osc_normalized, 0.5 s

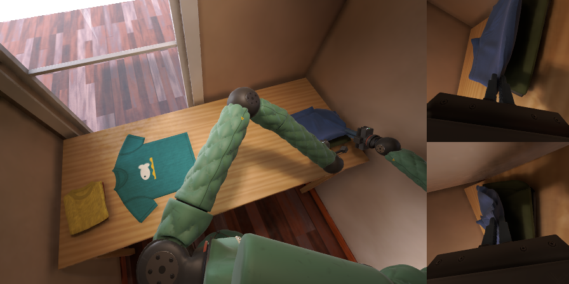R 798 -523 89, 70 36 -62, -56 -26 -79, 7. L 704 -342 89, 82 0 -57, -55 -29 -79, 7. Base. Camera 138 126 1001, 47 7 -88, 15 -99 0

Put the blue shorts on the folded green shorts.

[-0.077, -0.042, -0.141, 0.035, -0.064, 0.004, 0.88, -0.076, -0.041, -0.137, 0.039, -0.069, -0.002, 0.89, 0.000, 0.000, 0.000]
